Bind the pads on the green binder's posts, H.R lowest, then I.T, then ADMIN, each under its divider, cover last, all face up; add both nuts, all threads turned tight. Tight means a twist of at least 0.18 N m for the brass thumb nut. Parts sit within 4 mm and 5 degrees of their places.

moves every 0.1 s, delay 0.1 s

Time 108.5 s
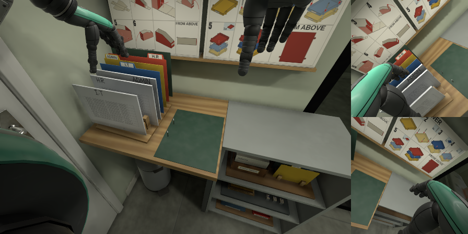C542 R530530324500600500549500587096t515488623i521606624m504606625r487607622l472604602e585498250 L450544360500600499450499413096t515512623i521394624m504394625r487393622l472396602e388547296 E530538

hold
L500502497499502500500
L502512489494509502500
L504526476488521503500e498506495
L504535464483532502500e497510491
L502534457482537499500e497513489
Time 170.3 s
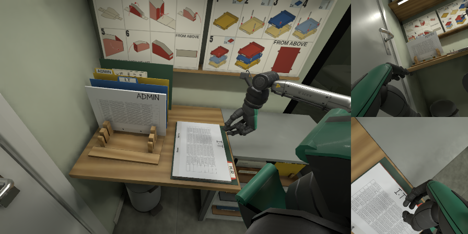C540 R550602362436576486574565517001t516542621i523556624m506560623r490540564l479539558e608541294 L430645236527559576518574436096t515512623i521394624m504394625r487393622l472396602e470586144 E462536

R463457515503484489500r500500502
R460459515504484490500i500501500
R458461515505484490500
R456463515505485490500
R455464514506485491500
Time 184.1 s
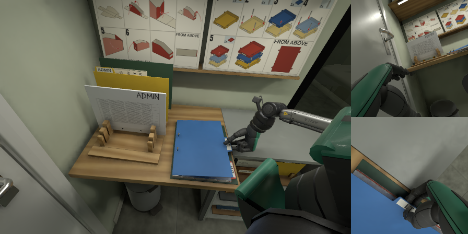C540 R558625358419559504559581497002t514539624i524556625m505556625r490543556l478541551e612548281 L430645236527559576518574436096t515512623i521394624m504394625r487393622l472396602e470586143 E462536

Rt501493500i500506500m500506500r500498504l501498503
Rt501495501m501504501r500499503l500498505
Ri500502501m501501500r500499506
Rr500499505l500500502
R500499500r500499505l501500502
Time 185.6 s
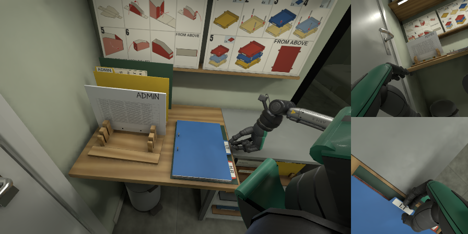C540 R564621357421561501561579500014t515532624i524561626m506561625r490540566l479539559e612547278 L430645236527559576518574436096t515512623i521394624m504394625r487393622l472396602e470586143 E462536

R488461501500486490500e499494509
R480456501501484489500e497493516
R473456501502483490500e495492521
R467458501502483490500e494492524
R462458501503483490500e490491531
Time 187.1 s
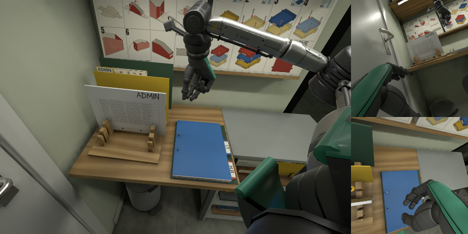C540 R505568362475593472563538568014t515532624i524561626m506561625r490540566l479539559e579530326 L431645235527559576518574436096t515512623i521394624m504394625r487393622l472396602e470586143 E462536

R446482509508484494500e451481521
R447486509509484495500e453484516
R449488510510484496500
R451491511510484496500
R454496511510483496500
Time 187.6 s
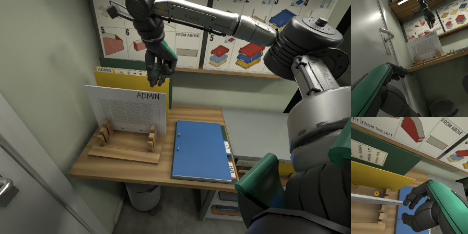C540 R479561367491598482543520588014t515532624i524561626m506561625r490540566l479539559e555521334 L431645236527559576518574436096t515512623i521394624m504394625r487393622l472396602e470586143 E462536

R458499511510483496500
R463503510510483497500
R468508510510484498500
R471517510509487499500
R475524510506491500500
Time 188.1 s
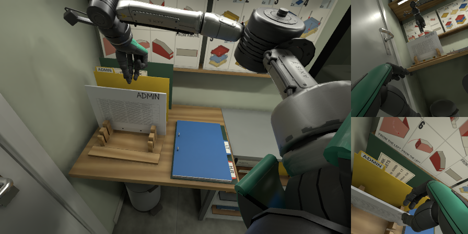C540 R462563372500600496518504598014t515532624i524561626m506561625r490540566l479539559e543520335 L431645236527559576518574436096t515512623i521394624m504394625r487393622l472396602e470586143 E462536

R485520506503495501500
R495509503
hold
hold
hold
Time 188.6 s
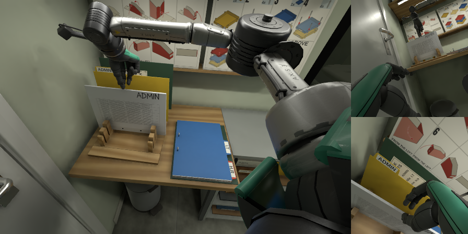C540 R456569374500600500512500599014t515532624i524561626m506561625r490540566l479539559e539522335 L431645236527559576518574436096t515512623i521394624m504394625r487393622l472396602e470586143 E462536

hold
R499507500
R500514499500499500500
R500516499
R501513500
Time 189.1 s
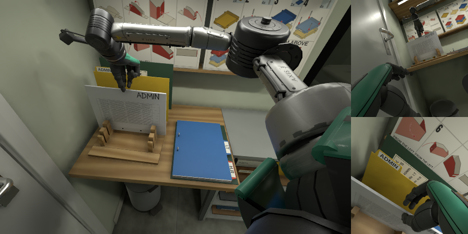C540 R456572374500600500511500599014t515532624i524561626m506561625r490540566l479539559e539523335 L431645236527559576518574436096t515512623i521394624m504394625r487393622l472396602e470586143 E462536

R500512500
R500511500
R500507500
hold
R500500500
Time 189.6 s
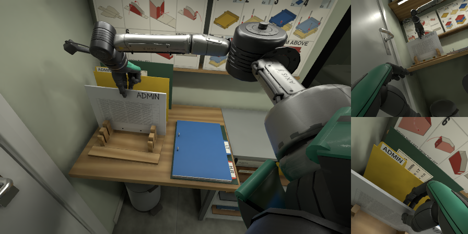C540 R457578374500600500511500599014t515532624i524561626m506561625r490540566l479539559e539526336 L431645236527559576518574436096t515512623i521394624m504394625r487393622l472396602e470586143 E462536

Rt500502500i500496500m500498500
Rt500505500i500494500m500495500
Ri500494499
Rt500504500i500493499m500495500
Rt500504500i500494500m500495500
Rt500499500i499500500m500495500
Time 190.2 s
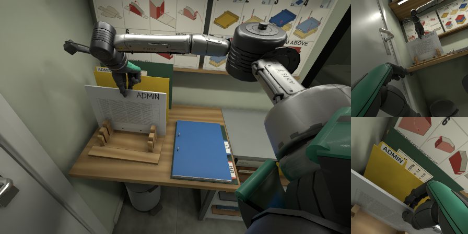C540 R456578374500600500511500599004t515536625i525554626m506555625r490540566l479539559e539526336 L431645236527559576518574436096t515512623i521394624m504394625r487393622l472396602e470586143 E462536

Rt500505498i498497498m500499499
Rt501515495i498494497m499496497r500500498l500500499
Rt502523491i498490496m499493495r500500497l501500497
Rt503524491i498489496m499491495
Rt503522491i497488495m500490495r500500497l501501497
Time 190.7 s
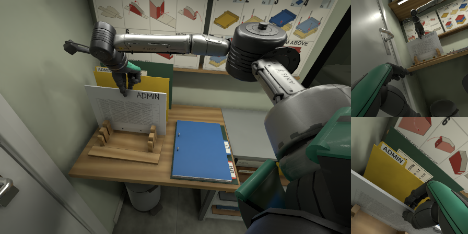C540 R456578374500600500511500599001t515538624i524553625m506554625r490540564l479539557e539526336 L431645236527559576518574436096t515512623i521394624m504394625r487393622l472396602e470586143 E462536

Rr500500497
R500498500r500500497l500500498
R500492500t502522491r500500497l500500498
R500483500
R500474499r500501497l500501498
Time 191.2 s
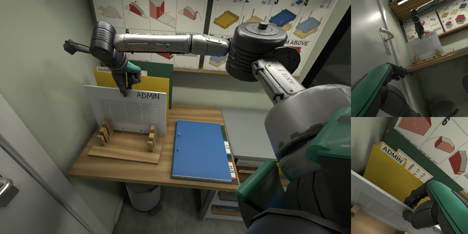C540 R457576374500600500511500599001t515538624i524553625m507554625r491540560l479540554e539525335 L431645235527559576518574436096t515512623i521394624m504394625r487393622l472396602e470586143 E462536

R500469499
R500467499
R500469500r499501499l500501499
R500481500
R500492500
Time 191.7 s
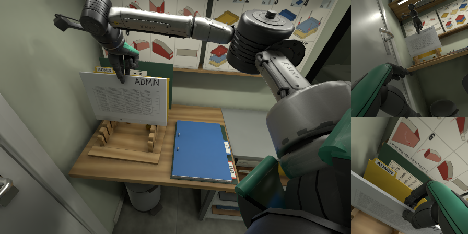C540 R456562374500600500511500599001t515538624i524553625m507554625r490541557l478541552e539520334 L431645236527559576518574436096t515512623i521394624m504394625r487393622l472396602e470586143 E462536

Rr500501499
hold
R504499499
R523499496
R545499494
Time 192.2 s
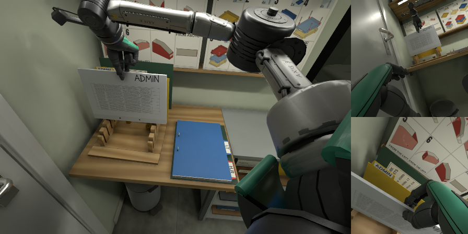C540 R458561374500600500511500599001t515538624i524553625m507554625r490542556l478542551e542520335 L431645235527559576518574436096t515512623i521394624m504394625r487393622l472396602e470586143 E462536

R558498493500500500500
R560498492
R559499492
R558500492
R558499493
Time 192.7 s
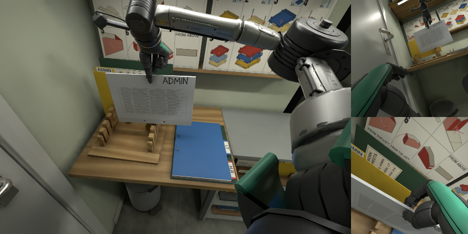C540 R486561370499600500511500599001t515538624i524553625m507554625r490542556l478542551e570525329 L430645235527559576518574436096t515512623i521394624m504394625r487393622l472396602e470586143 E462536

R559499492
R559499492i498489496r500501499
R558499492
R556499493
R552500494498502500500
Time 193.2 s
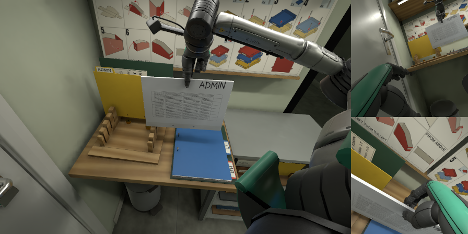C540 R516561367499600500511500599000t515538624i525553626m508554625r490543556l478542551e595534313 L430645235527559576518574436096t515512623i521394624m504394625r487393622l472396602e470586143 E462536

R544500496496504500500t503522491i496491496m498489494
R535501498493507501500
R524501501491511502500
R517503503488513502500
R512504503487514503500
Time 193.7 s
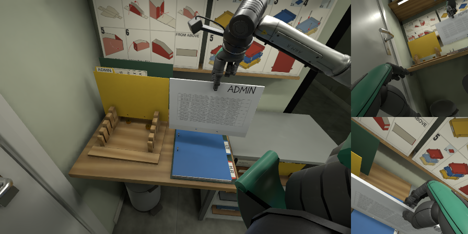C540 R534562365497600492521509597001t515538624i523553626m507554625r490543556l478542551e602538305 L430645236527559576518574436096t515512623i521394624m504394625r487393622l472396602e470586143 E462536

R511505503487515504500
R511505502488515505500
R510506502488515505500
R510508502488515506500
R509509501488515506500
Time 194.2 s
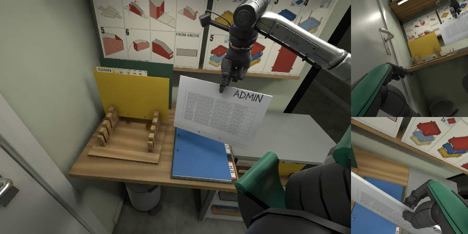C540 R540565366483594471545534583001t515538624i523553626m507554625r490543556l478542551e600537307 L430645236527559576518574436096t515512623i521394624m504394625r487393622l472396602e470586143 E462536

R509509501489515507500
R509509500489515508500e501506498 Le499500500
R509510500490515508500
R508511500490515509500
R508513499490515509500
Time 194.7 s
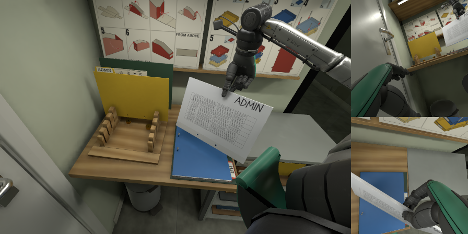C540 R544570366462584461559554560001t515537624i523553626m507553624r490543556l478542551e601539306 L430645236527559576518574436096t515512623i521394624m504394625r487393622l472396602e470586143 E462536

R508513498491515510500
R508512498492515510500
R508513498492515511500
R507514497493515511500
R506515497493515511500
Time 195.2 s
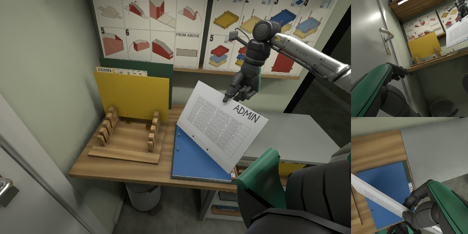C540 R547577365438569463560572534001t515537625i523553625m507553624r490543556l478542551e604543300 L430645236527559576518574436096t515512623i521394624m504394625r487393622l472396602e470586143 E462536

R506515496494515512500
R506515496494515512500t502523490m498491495
R506516495495514513500
R505517495495514513500e507513480
R504517495496515513500m500492496e507515477
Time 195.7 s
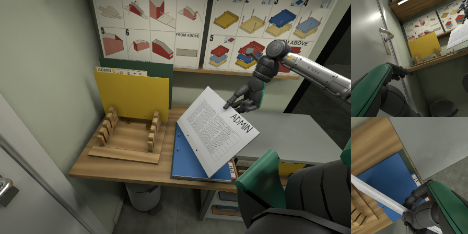C540 R549584364419553475551585514001t514537625i523553625m505553624r490543556l478542551e608546293 L430645236527559576518574436096t515512623i521394624m504394625r487393622l472396602e470586143 E462536

R504517495497515513500e506514477
R504518495497514514500e505515476
R504519495498513515500
R504522494498512516500
R504524494499511517500
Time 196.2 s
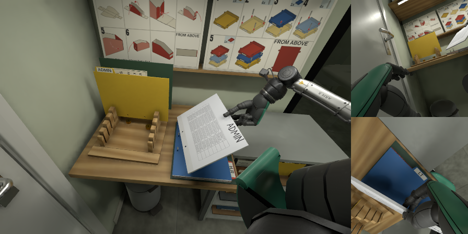C540 R550594362404528497528596497002t514537624i523553625m506554624r490543556l478542551e611555279 L431645236527559576518574436096t515512623i521394624m504394625r487393622l472396602e470586143 E462536

R503526494499508518500
R503527494500506519500e494526485
R503528494500503520500
R502528495501501519500
R501518497501500513500
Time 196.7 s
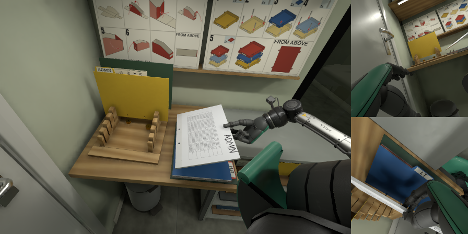C540 R552606359400500508499600494002t514537624i523553625m506554624r490543556l478542551e609564273 L430645236527559576518574436096t515512623i521394624m504394625r487393622l472396602e470586143 E462536

hold
R500499499
hold
hold
R500499500500500501500
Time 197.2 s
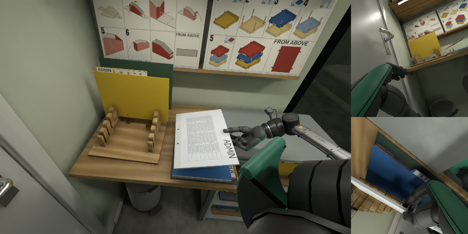C540 R552610359401489508489599495002t514537624i523553625m506554624r490543556l478542551e607568273 L431645236527559576518574436096t515512623i521394624m504394625r487393622l472396602e470586143 E462536

R500502499500501501500
R500508498500502501500
R501512498500503501500
R501511499501503501500
R500508499
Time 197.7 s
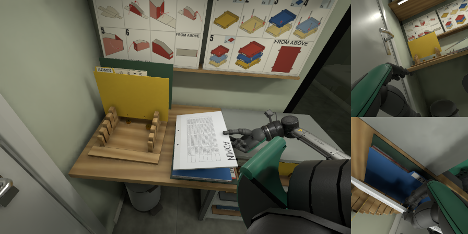C540 R553614358401489511488599495002t514537624i523553625m506554624r490543556l478542551e606570271 L431645236527559576518574436096t515512623i521394624m504394625r487393622l472396602e470586143 E462536

R500506499i499491496m499492497
R500505500
R500505500
hold
R499501500i497492497
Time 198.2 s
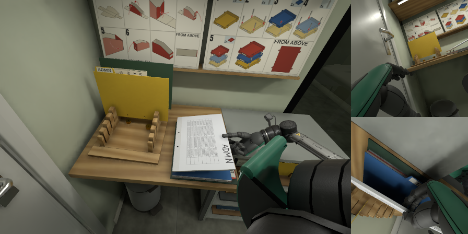C540 R553617358401489512488599496002t515537624i525553625m505554625r490543556l478542551e606571271 L431645236527559576518574436096t515512623i521394624m504394625r487393622l472396602e470586143 E462536

hold
hold
hold
hold
R500500499500500493500e503494499
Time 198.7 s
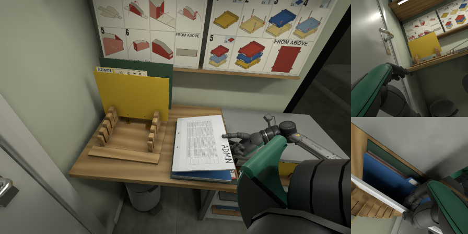C540 R553617358401489512488599496002t515537624i524554625m505554625r490543556l478542551e606571272 L430645236527559576518574436096t515512623i521394624m504394625r487393622l472396602e470586143 E462536

R500501499499500486500
R500501500499500481500i498490496
R500502500499500481500
R500502500499500481500e507480507
R500503500499499481500
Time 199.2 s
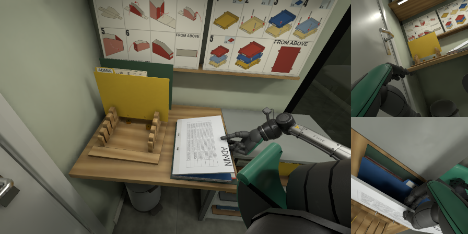C540 R553620358402519511518598494001t515538624i525554625m505555625r490543556l478542551e610561273 L430645236527559576518574436096t515512623i521394624m504394625r487393622l472396602e470586143 E462536

R500504501499499480500
R499504500499500480500
R499504500499500480500t501520492m500490495
R499505500500500481500t501515495i498491497m500492497e500486514
R499504500500500485500t500505499i499497499m500497499e499492511
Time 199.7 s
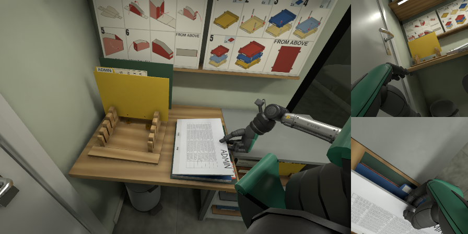C540 R553623358413548510548588493000t515540623i525555626m506556626r490543556l478542551e612552278 L430645236527559576518574436096t515512623i521394624m504394625r487393622l472396602e470586143 E462536

R500503500500500490500t500499500i499499499m500500499
R499501500499500495500t500498500i499499499m500500499
R499500500t500498500i499499499m500501499
R499499500t500498500i500501500m499502500
R499498500t500496500i500505500m499505500r500499501l500499501
